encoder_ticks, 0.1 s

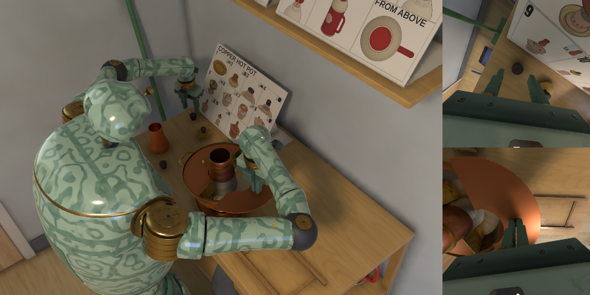R joints 83 34 -76 114 124 -124 -74, 426 -120 201, 1 0 -100, 26 -96 1, 5. L joints 83 53 -96 60 115 -82 51, 547 469 65, 0 0 -100, 34 -94 0, 50. Torso joints 311. Base. Camera -120 -834 1309, 36 60 -72, 81 -58 -7
2994,2433,1179,3350,3454,635,1209,5,2992,2651,956,2726,3357,1110,2624,50,311,0,0,2048

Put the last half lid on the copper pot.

2996,2347,1175,3288,3441,631,1202,0,2993,2652,956,2729,3357,1109,2625,50,311,0,0,2048
